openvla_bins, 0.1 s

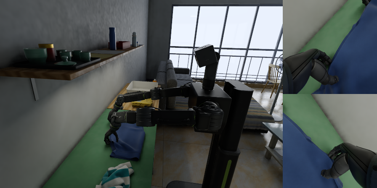R -228 228 1334, 18 91 37, -97 24 -11, 44, tips 13 11 105, 17 68 106, 4 68 105, -10 68 102, -22 67 94. L -194 326 1086, 25 92 30, 95 -19 -23, 43, tips 13 -11 104, 17 -67 105, 3 -67 105, -10 -68 102, -23 -70 92. Base. Camera 1500, 2 -94 -35

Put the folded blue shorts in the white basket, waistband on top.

126 122 127 127 127 135 138 128 128 128 128 128 128 128 128 128 128 128 128 128 128 128 126 124 126 129 126 132 137 128 128 128 128 128 128 128 128 128 128 128 128 128 128 128 128 128 128
